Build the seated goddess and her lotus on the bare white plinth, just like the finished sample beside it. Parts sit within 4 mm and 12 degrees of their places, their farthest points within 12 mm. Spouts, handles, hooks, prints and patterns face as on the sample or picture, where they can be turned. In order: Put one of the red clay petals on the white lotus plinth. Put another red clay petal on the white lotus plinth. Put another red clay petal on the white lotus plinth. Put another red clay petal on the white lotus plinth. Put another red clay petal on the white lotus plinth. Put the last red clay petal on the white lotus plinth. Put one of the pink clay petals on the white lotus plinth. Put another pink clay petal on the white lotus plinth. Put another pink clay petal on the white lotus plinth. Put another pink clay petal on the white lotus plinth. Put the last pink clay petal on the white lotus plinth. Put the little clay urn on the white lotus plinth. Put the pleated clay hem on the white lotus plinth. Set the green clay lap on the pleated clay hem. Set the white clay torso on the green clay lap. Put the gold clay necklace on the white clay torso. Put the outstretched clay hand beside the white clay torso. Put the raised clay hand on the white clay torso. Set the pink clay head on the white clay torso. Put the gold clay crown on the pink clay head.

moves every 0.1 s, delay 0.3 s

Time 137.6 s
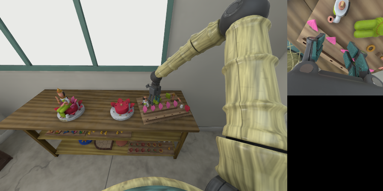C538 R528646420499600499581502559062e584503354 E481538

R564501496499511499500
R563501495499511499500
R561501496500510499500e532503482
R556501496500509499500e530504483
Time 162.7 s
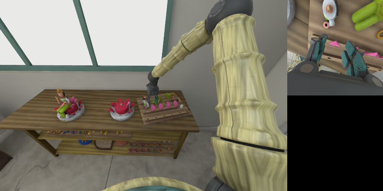C538 R518647422501600495597500525051e567503358 E481538

R500517502
R500522502501501500500
R500521502
R500517500
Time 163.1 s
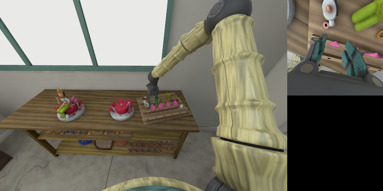C538 R518649422501600495597500525051e566504359 E481538

R500511499
R500505499
hold
R499500500
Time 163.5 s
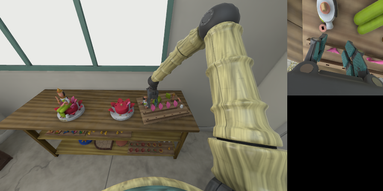C538 R518658423501600496597500524051e564508362 E481538

R499500500500500500476
hold
hold
hold
